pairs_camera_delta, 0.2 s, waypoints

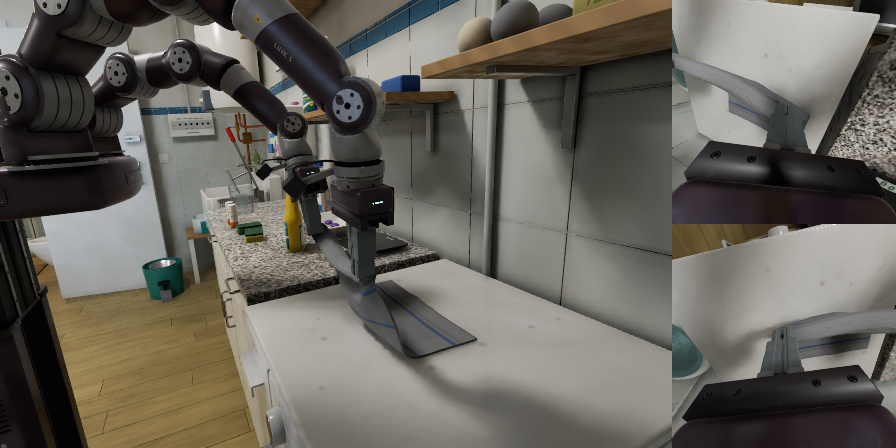R 39 62 517, 7 94 33, -40 -28 87, 3. L -45 10 752, 22 97 -13, -35 21 91, 3. Camera 357, -6 -97 -24

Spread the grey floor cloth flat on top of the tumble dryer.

R: position x=-22 y=+40 z=-2 rotation rx=+0.9 ry=-1.2 rz=+3.3 grip=-2 | L: position x=-32 y=+42 z=-6 rotation rx=+1.3 ry=+0.1 rz=+3.5 grip=-1
